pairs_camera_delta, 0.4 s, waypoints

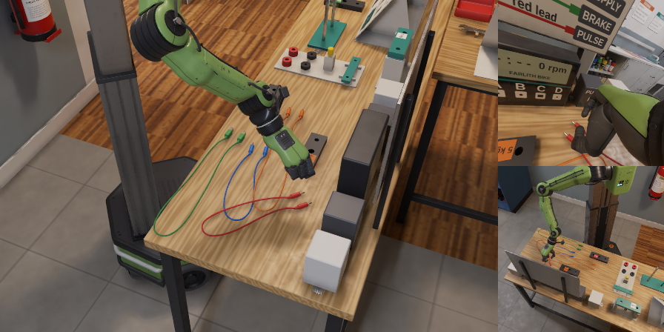R 122 14 1335, 18 62 77, 60 55 -58, 10, tips 18 29 106, 18 65 107, 6 44 74, -10 40 66. Base. Camera 1042, 0 -71 -71

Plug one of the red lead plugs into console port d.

position x=+0 y=+10 z=+11 rotation rx=+0.0 ry=+0.0 rz=+0.0 grip=+1 thumb thumb_x=+0 thumb_y=+0 thumb_z=+0 index index_x=+0 index_y=+0 index_z=+0 middle middle_x=+0 middle_y=+0 middle_z=+0 ring ring_x=+0 ring_y=+0 ring_z=+0 | base forward=+0 left=+0 turn_left=+0.0
